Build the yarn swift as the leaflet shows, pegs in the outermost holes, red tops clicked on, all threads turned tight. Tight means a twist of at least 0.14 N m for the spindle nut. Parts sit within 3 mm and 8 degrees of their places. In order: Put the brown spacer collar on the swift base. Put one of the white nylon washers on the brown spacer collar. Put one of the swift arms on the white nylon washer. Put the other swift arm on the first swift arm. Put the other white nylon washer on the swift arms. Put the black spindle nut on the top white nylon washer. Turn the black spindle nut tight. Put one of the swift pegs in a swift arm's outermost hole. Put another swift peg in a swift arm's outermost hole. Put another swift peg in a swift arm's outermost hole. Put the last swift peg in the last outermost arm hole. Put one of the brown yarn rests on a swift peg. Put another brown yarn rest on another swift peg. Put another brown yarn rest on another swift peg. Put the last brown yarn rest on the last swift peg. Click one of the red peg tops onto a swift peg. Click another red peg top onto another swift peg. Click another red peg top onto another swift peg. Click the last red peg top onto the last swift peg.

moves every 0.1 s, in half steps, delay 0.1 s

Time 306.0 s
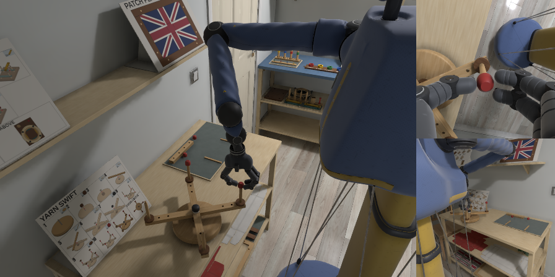C535 R525726486509600500596492475025t500475659i515523661m485522660e507597583

hold
hold
hold
R501480497
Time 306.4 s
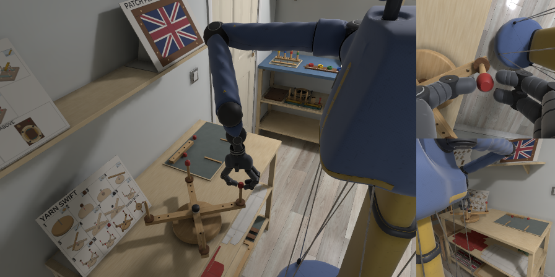C535 R525726486509600500596492475025t500475659i515523660m485523660e507597583

R499462503500502500500t500497500i500504500m500504500
R489462529500508500500t500496500
R477478562502518499500e531474571
R467500593503534501500e546486596
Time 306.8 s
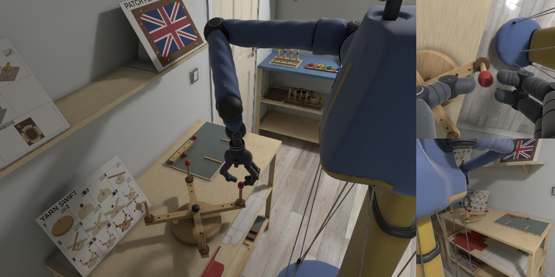C535 R523720493509600500595492469032t500472659i515526660m485526661e511592591

R459516612503546503500
R457528617505556502500
R456530615505562502500
R457532612506568504500e566516591
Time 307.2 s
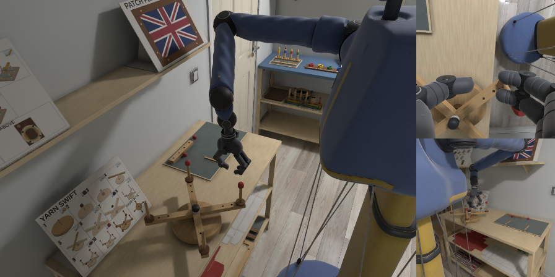C535 R515724514508600500580494440033t500472659i515527660m485527661e524594613

R457532612506574504500
R458532614508578503500
R457532617508580503500
R456536615506584504500e568524566
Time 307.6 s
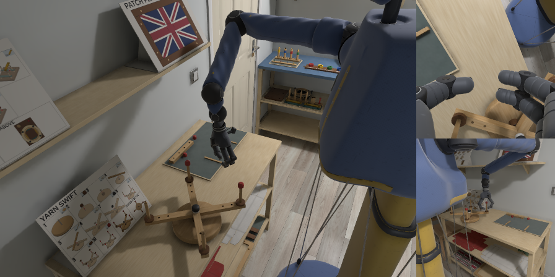C535 R505732542506600500530498405033t500472659i515527660m485527661e538598629

R458536614506586504500e565522559
R456534615506588504500e562524552
R457538612506588504500e559532546
R456532613506588504500e555528541
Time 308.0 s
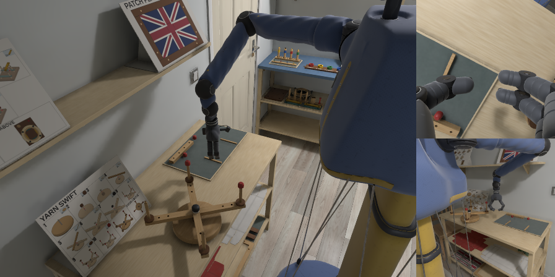C535 R497739563505600500475501403033t500472659i515527660m485527661e551603640

R458534614506586504500e550528535
R456532615504586505500e546528530
R457530612504584505500e538530523
R457530612504580505500e535530520
